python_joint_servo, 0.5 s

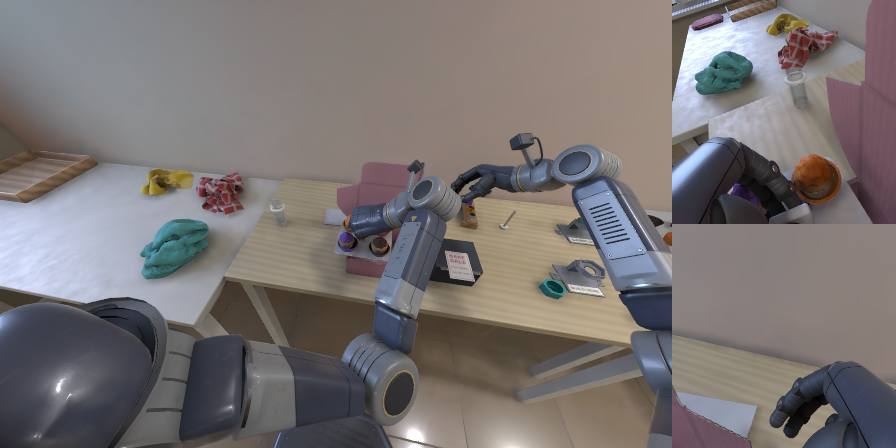R joints 33 77 -56 62 82 -68 23, 664 -135 214, -8 57 -82, 99 13 0, 26, tips 15 26 124, 23 67 125, 6 67 125, -10 40 66, -21 39 59. L joints -57 61 42 72 -85 -105 98, 543 78 141, 37 5 -93, 12 -99 -1, 5, tips 15 -38 124, 24 -57 125, 6 -57 125, -10 -43 56, -22 -42 51. Torso joints 514. Base. Camera 112 23 578, 68 22 -70, 31 -95 0
right.servo_j([0.583, 1.344, -0.976, 1.086, 1.425, -1.181, 0.406])
right.gripper.move(0.026)
right.move_thumb(0.015, 0.026, 0.124)
right.move_index(0.023, 0.067, 0.125)
right.move_middle(0.006, 0.067, 0.125)
right.move_ring(-0.010, 0.040, 0.066)
right.move_little(-0.021, 0.039, 0.059)
left.servo_j([-0.993, 1.060, 0.733, 1.264, -1.483, -1.830, 1.711])
left.gripper.move(0.005)
left.move_thumb(0.015, -0.038, 0.124)
left.move_index(0.024, -0.057, 0.125)
left.move_middle(0.006, -0.057, 0.125)
left.move_ring(-0.010, -0.043, 0.056)
left.move_little(-0.022, -0.042, 0.051)
torso.move(0.514)
base.move(0.000, 0.000, 0.000)

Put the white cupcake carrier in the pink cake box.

right.servo_j([0.583, 1.342, -0.977, 1.088, 1.423, -1.179, 0.406])
right.move_middle(0.006, 0.066, 0.125)
right.move_little(-0.021, 0.039, 0.060)
left.servo_j([-0.983, 1.141, 0.728, 1.035, -1.476, -1.837, 1.890])
left.gripper.move(0.000)
left.move_thumb(0.018, -0.057, 0.116)
left.move_index(0.021, -0.047, 0.121)
left.move_middle(0.006, -0.048, 0.121)
left.move_little(-0.021, -0.041, 0.052)
torso.move(0.515)
